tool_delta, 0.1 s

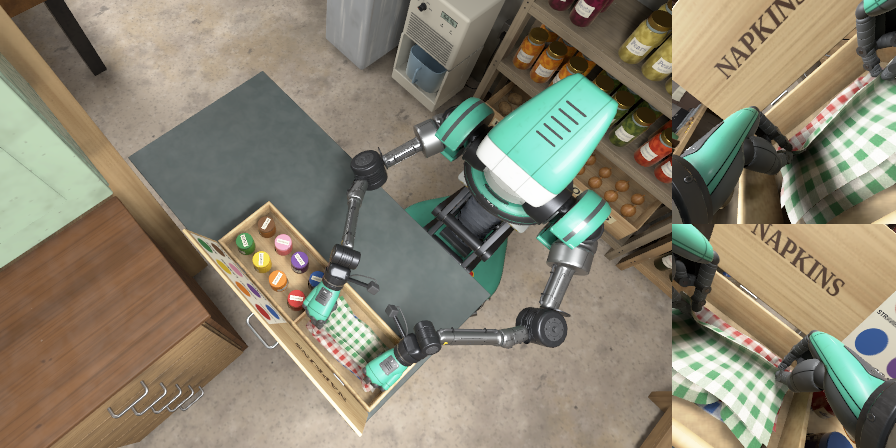R 22 1217 193, -2 97 -24, -58 -21 -79, 0, tips 15 43 125, 16 57 125, 7 45 62, -10 43 56, -22 42 51. L 145 1218 60, -16 98 -11, 79 20 58, 0, tips 12 -36 124, 18 -48 125, 6 -45 63, -10 -43 56, -22 -42 51. Base. Camera 1264, 4 93 37, 100 -5 0

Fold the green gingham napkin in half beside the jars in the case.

R498503504499500500501t501510496i501492497m500500500r500500500l501500500 L500498504501500499500t504489497i501511495m500500501r500500500l500500500 B500500500
